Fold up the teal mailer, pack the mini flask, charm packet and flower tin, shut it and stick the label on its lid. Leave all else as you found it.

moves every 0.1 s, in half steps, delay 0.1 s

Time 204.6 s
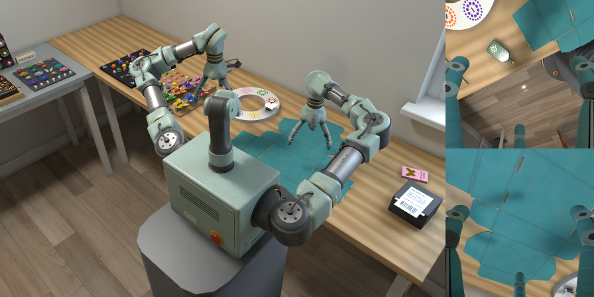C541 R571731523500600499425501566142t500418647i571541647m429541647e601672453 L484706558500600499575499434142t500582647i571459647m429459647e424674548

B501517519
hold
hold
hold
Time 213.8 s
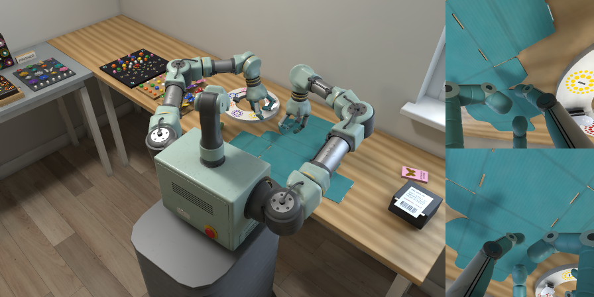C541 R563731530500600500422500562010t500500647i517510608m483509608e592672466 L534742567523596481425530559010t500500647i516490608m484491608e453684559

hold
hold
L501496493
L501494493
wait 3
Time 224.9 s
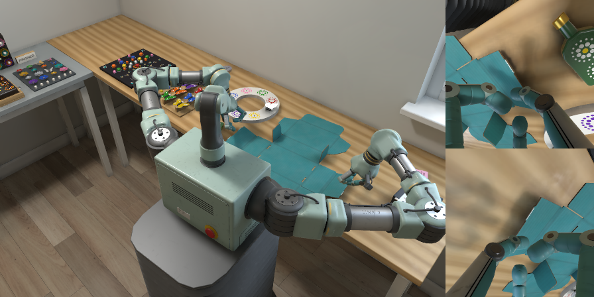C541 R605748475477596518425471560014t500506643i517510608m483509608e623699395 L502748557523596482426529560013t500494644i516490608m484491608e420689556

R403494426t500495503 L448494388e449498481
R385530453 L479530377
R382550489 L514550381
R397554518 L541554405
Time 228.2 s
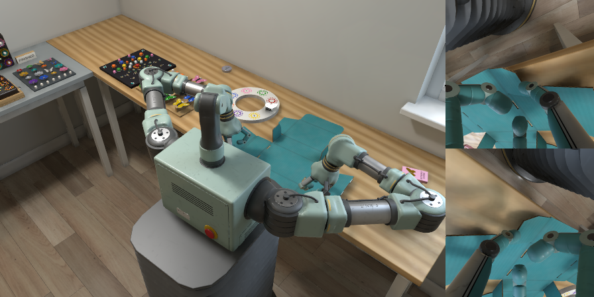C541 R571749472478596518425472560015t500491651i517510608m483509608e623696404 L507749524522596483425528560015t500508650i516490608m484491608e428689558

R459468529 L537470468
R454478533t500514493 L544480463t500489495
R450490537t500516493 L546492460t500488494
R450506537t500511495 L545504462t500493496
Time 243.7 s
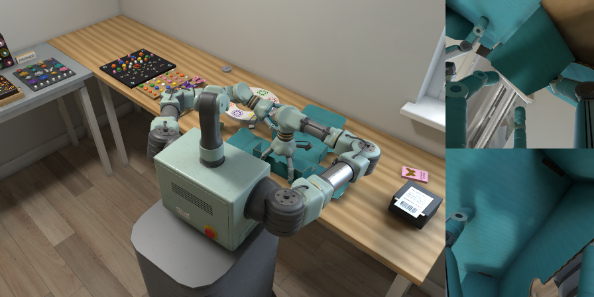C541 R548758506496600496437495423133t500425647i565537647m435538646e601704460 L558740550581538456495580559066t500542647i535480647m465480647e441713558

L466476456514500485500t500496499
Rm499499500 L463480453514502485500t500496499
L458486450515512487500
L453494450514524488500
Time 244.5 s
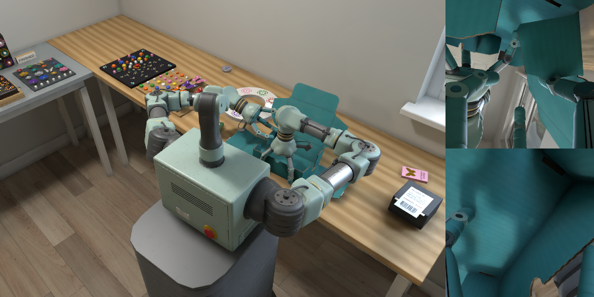C541 R548758506496600496437495422133t500425647i564537647m435538646e601704460 L545735537579533449518568571063t500538646i535480647m465480647e429715556

Ri501500500 L476514479508520483500t500501500
L478514480508518483500t500502501
L479512481507514488500t500503501
Rm500499501 L482512484506510489500t500504501
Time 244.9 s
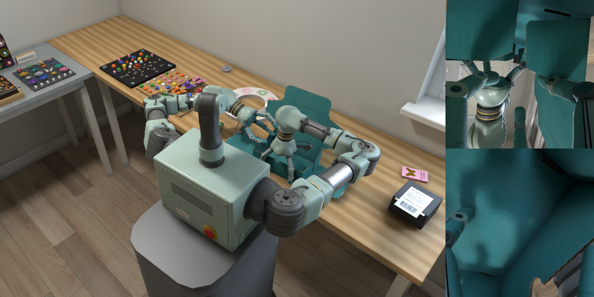C541 R548758506496600496437495422134t500425647i565538647m435538646e601704460 L539737532574529439536560572063t500537646i535480647m465480647e426720554

L485512486507506485500
R500506497 L490512490509506482500t500503500
R495482491493504505500 L494508495507504485500t500503500
R488460483493506505500t500502500m501498500 Lt500503500
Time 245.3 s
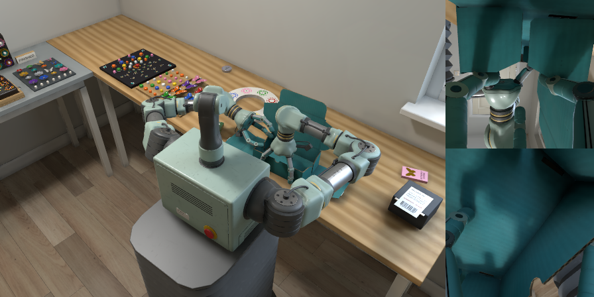C541 R548758506496600496437495422135t500425647i565537647m434538647e601704460 L536739531574526438543554573063t500539647i534480647m465480647e424722553

R488456483495506503500t500502500
Rt500499500m501500500 Lt500503500i503503500
Rm500501500 Li504503500
Rt500499500 Lt500503500i504504500
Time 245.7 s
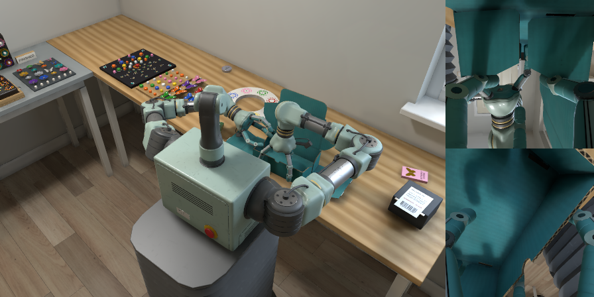C541 R546752504495600494435492424132t500426647i565537647m435536647e602699460 L536739530574524437545551573063t500540646i532478647m465480647e424722553

L501506498
R501492498t500504500i496498500m503499500 Li505505499
R501470498t500512500i490494500m510495500
R502444497i490494500
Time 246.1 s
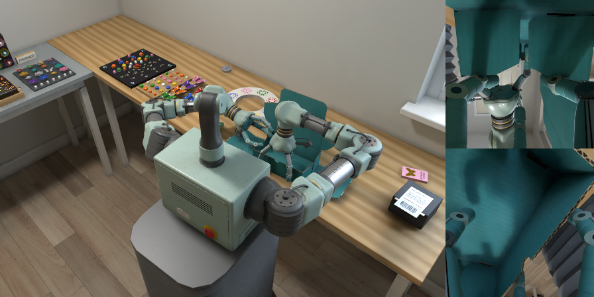C541 R546752504494600493435491425128t500428647i562536647m437536647e601697460 L536738530574524437545551573064t500540646i532478646m465480647e424722553

R502426494t500508500i490494500m509495500 Li506505501
R503422492t500504500i490494500m509494500 Lt500502501i507505501
R514432488t500504500i490494500m509494500
R526444483502502501500t500505500i490494500m509495500 Li507506500
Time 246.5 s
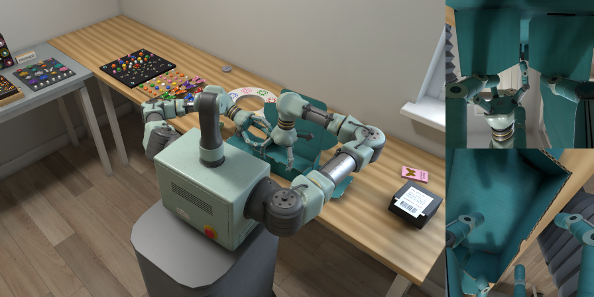C541 R546742503494600494435491425104t500438647i551529647m448530647e602689460 L536738530574524437545551573064t500541646i533479646m465480647e424722553

R544462473503512505500t500507500i490494500m510495500e535488452
R558476464507524511500t500508500i490494500m510495500e549506431 Lt500501500i507506500
R569486460510538516500t500509500i489494500m510494500e562522408 Li508505500
R572490457512546520500t500508500i495498500m510494500e565528391
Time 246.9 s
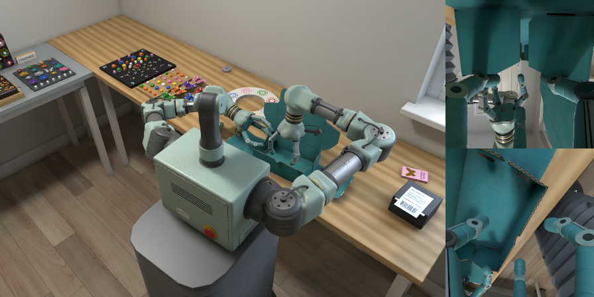C541 R553734500491600496431491428081t500446647i539522647m460524647e607684453 L536738530574524437545552573064t500541647i533480646m465480647e424723553

R572490457513552523500t500511500i495498500m505497500e561532383
R572492457510554526500t500512500i497498500m504497500e554538380 Li508505500
R573492458509554527500t500502499i496497499m505497499 Lt500501500
R573496458508552529500t500509497i486492495m515491495 Li509505500
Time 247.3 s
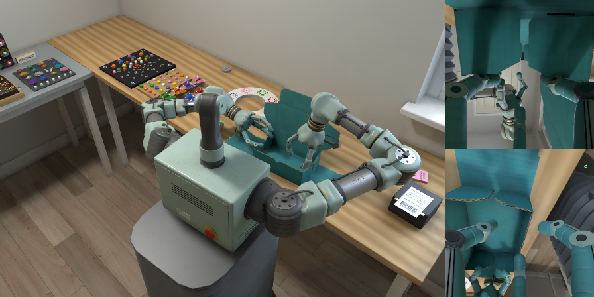C541 R565732493479597508414485451060t500459647i532519647m468519647e618689433 L536738530574524437545552573064t500541647i533480646m465480647e424723553

R572504460507552531500t500504499i497498499m503498499
R572508463504552534500t500511498i491495497m509495497
R573514466503550535500t500500501i507504502m493504502
R573516468502548537500m493504502 Lt500499500
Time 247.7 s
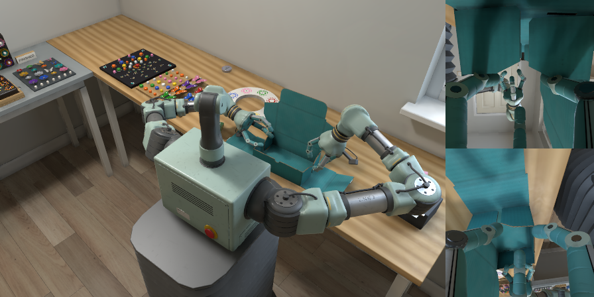C541 R577733486466592520407470479042t500467645i524514644m477513645e623696412 L536738530574524437545552573064t500541647i534480646m465480647e424722553

R573518468500548536500 Li510505501
R572520467498546539500i503502501
R573520466496546540500 Li510505500
R572520467495544542500
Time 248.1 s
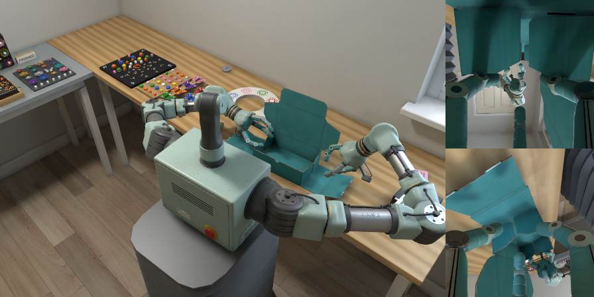C541 R589736481454583532414450505053t500465646i530517646m470517647e623702394 L536738530574524437545552573064t500540647i534480647m465480647e424722553

R569522467495542542500 Lt500501500
R561528471492540542500
R546542477492536542500
R530552485492532539500 Li510505500
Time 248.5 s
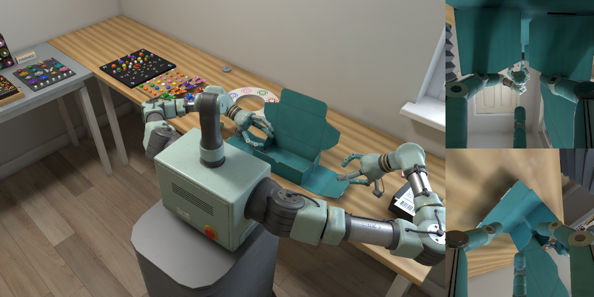C541 R602740476443569544437428529054t500465646i530518646m470517647e620706380 L536738530574525437545552573064t500540647i534480647m465480647e424722553

R513554493495522526500
R504544498
R497526500
R497512500
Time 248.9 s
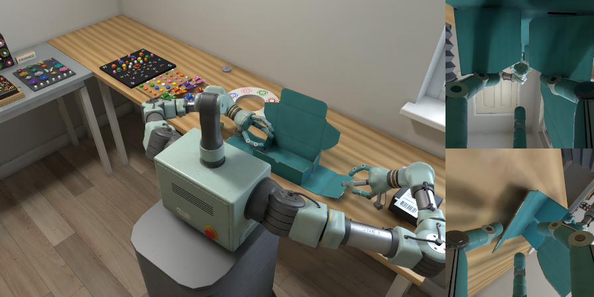C541 R605748474439561550452421538054t500465646i530518646m470517647e619710378 L536738530574525437545552573064t500540647i534480647m465480647e424722553

Li511505500
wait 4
R497496500
R496496502
hold
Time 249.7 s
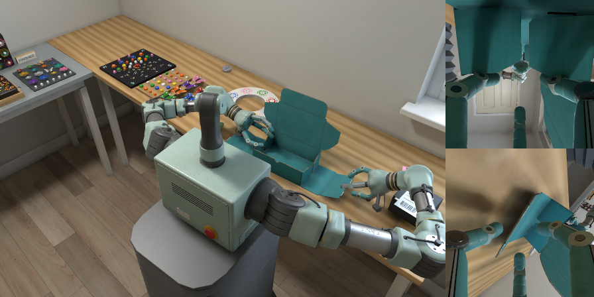C541 R605750475439562550452421538054t500465646i530518646m470517647e619710378 L536738530574525437545552573064t500540647i534480647m465480647e424722553

hold
R497498500 Li511505499
hold
hold
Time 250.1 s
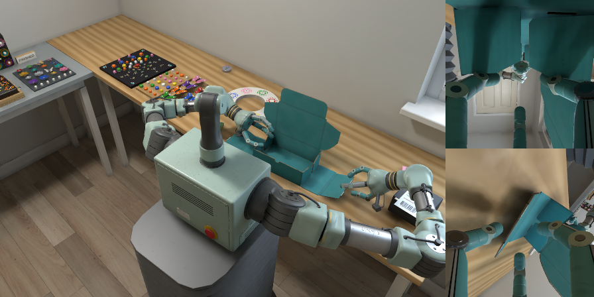C541 R605750475439562550452421538054t500465646i530518646m470517647e619710378 L536738530574525437545552573064t500540647i534480647m465480647e424722553

hold
R497500500
R495508503
R488516509 Li511505500
R469516524
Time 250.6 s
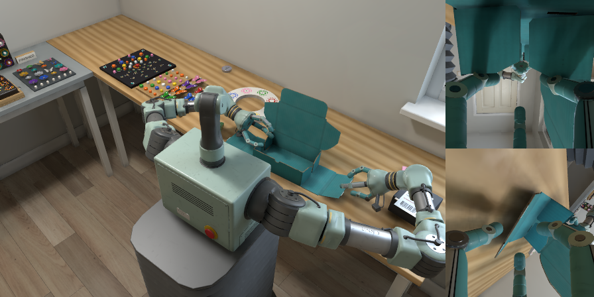C541 R605750475439562550452421538054t500465646i530518646m470517647e619711379 L536738530574525437545552573064t500540647i534480646m465480647e424722553

R450504537502500501500
R454478535503500505500 Li511504501
R469448524508500509500
R478420518509500512500
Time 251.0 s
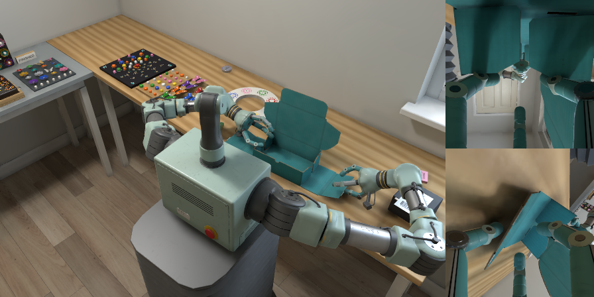C541 R598751481438560550453420538054t500465646i530518646m470517647e620713382 L536738530574524437545552573064t500540647i535480647m465480647e424722553

R474406517510500513500
R469412524509500512500e508478516
R466430524508500509500 Li510505500
R466446524507500508500
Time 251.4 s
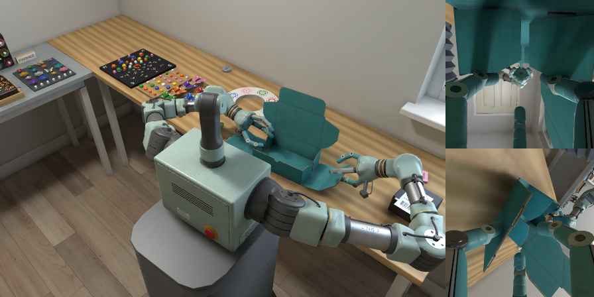C541 R594736484434553553459415533054t500464646i530518646m470517647e621709384 L536738530574525437545552573065t500540647i535480647m465480647e424722553

R465450526507500508500t500502500
R453448537509500512500
R436446549512500514500 Li509506499
R427456557513500515500
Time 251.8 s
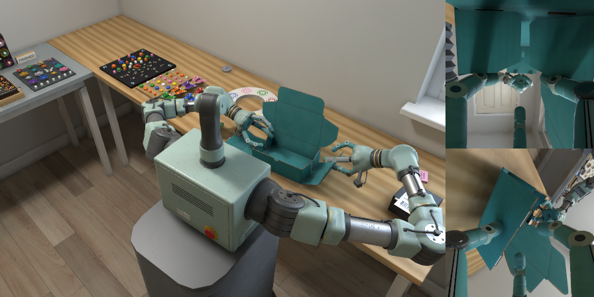C541 R587727489431547555464412529054t500465647i530518646m470517647e622709388 L536738530573525437545552573065t500540647i535479647m465480647e424722553

R430468554512500514500
R450484537508500509500
R479492514
R520504480497500495500
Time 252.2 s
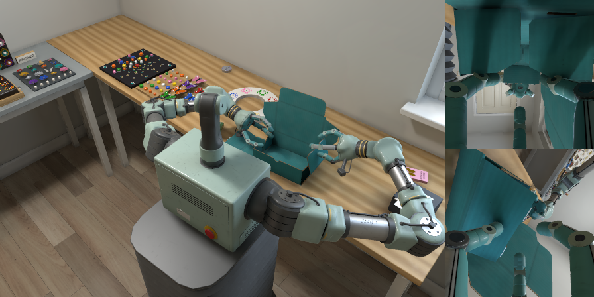C541 R577722498428539558470408524054t500465647i530518646m470517647e622711394 L536738530574525437545552573064t500540646i534480646m465480647e424722553

R557514453490500487500
R582522435485500480500e500466452
R590530428485500480500 Li510505500
R592534425487500485500
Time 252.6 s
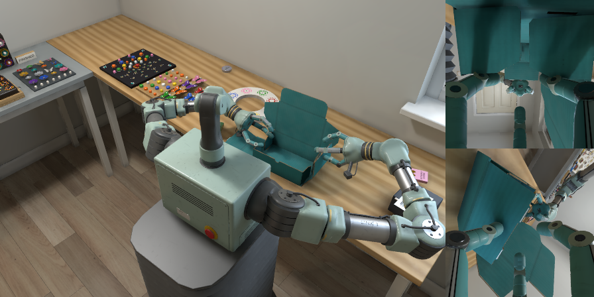C541 R584725492430545556465411528053t500465647i530518646m470517647e622709389 L536738530574524437545552573064t500540646i534480646m465480647e424722553

R590542424489500489500
R583558430490500490500t500499500
R568578442490500487500
R540598465486498482500
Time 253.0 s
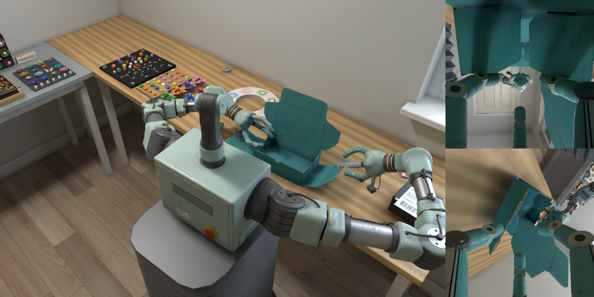C541 R602734478435555552457417535054t500465647i530518646m470517647e620707379 L536738530574524437545552573064t500540646i534480646m465480647e424722553

R514604488485498480500
R491580505487500485500 Lt500502501i510505501
R483550512491500488500
R485520509
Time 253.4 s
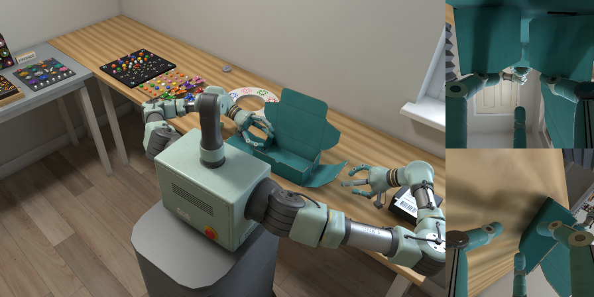C541 R605749475440564548450423540054t500465647i530518646m470517647e620710379 L536738530574525437545552573064t500540647i535480647m465480647e424722553

Lt500502500i510505500
hold
R497498500
hold
R495498503 Li509505499
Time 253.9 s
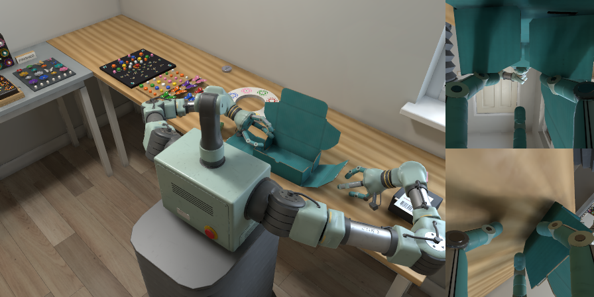C541 R604752476442567547448426541054t500465647i530518646m470517647e620711380 L536738530574525437545552573064t500540647i535480647m465480647e424722553

R480496515502500504500 Lt500501500
R462492529505500507500
R448484541509500512500e503510522
R444474542512500514500e503508522
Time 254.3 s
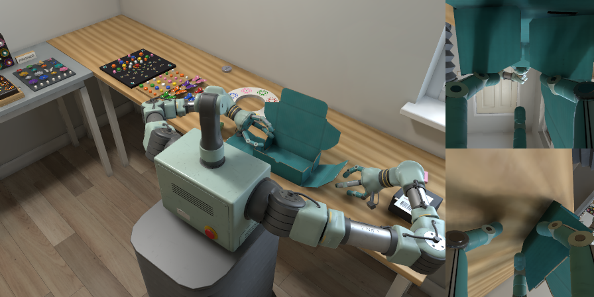C541 R601752478441565547449424541054t500465647i530518646m470517647e620712382 L536738530574525437545552573064t500540647i534480647m465480647e424722553

R443464544513502515500 Li510504500
R441456546512500514500
R435456551508500509500
R430458554502500504500
